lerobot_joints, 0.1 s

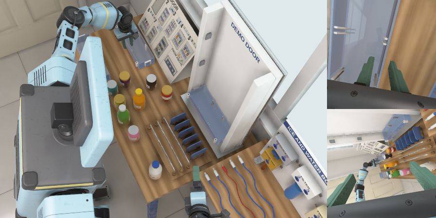R joints 85 65 -49 111 124 -59 42, 474 -191 422, 19 87 -46, 6 -48 -88, 110. L joints 58 83 -72 65 108 -59 -100, 336 680 46, 4 -12 -99, -96 -29 0, 30. Torso joints 462. Base. Camera 253 -499 1712, 11 42 -90, 98 -18 4
{"right_j1.pos": 85.2, "right_j2.pos": 64.6, "right_j3.pos": -49.3, "right_j4.pos": 111.0, "right_j5.pos": 123.5, "right_j6.pos": -59.1, "right_j7.pos": 41.5, "right_grip.pos": 100, "left_j1.pos": 58.0, "left_j2.pos": 82.7, "left_j3.pos": -71.5, "left_j4.pos": 64.7, "left_j5.pos": 107.8, "left_j6.pos": -58.7, "left_j7.pos": -99.5, "left_grip.pos": 27, "t1.pos": 461.7, "forward.pos": 0.0, "left.pos": 0.0, "turn_left.pos": 0.0}

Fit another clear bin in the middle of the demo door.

{"right_j1.pos": 85.3, "right_j2.pos": 64.6, "right_j3.pos": -49.3, "right_j4.pos": 111.0, "right_j5.pos": 123.5, "right_j6.pos": -59.1, "right_j7.pos": 41.5, "right_grip.pos": 100, "left_j1.pos": 56.8, "left_j2.pos": 80.3, "left_j3.pos": -71.9, "left_j4.pos": 62.3, "left_j5.pos": 108.1, "left_j6.pos": -57.0, "left_j7.pos": -100.3, "left_grip.pos": 27, "t1.pos": 461.7, "forward.pos": -0.1, "left.pos": 0.1, "turn_left.pos": 0.0}
